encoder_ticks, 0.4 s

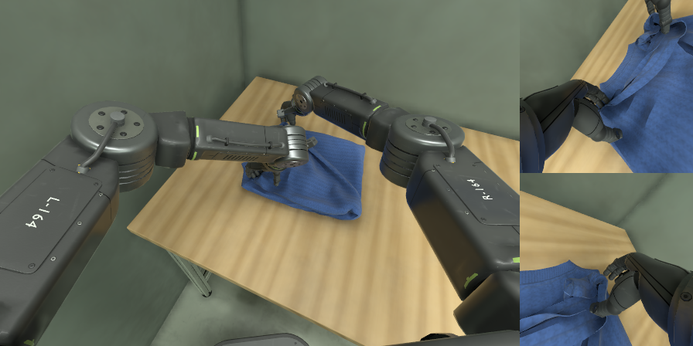R joints 76 18 -92 41 73 -41 21, 727 -159 46, -1 0 -100, 98 18 -1, 53, tips 12 6 104, 18 72 105, 3 72 105, -11 73 102, -24 75 92. L joints 87 -5 -113 73 65 -81 126, 534 -70 42, -6 -11 -99, -78 -62 11, 50, tips 12 -8 105, 18 -71 106, 3 -71 105, -11 -71 102, -23 -73 92. Torso joints 711. Base. Head -6 52. Camera 131 -9 574, 62 -6 -79, -10 -99 0
2915,2251,1002,2519,2878,1583,2286,53,12,6,104,18,72,105,3,72,105,-11,73,102,-24,75,92,3033,1991,760,2879,2783,1128,3477,50,12,-8,105,18,-71,106,3,-71,105,-11,-71,102,-23,-73,92,711,0,0,2048,1983,2634

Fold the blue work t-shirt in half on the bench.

2906,2246,1001,2510,2868,1596,2295,53,12,6,104,18,72,105,3,72,105,-11,72,102,-24,74,92,3023,1987,754,2870,2774,1133,3480,50,12,-9,105,18,-70,106,3,-71,105,-11,-71,102,-23,-73,92,711,0,0,2048,1984,2634
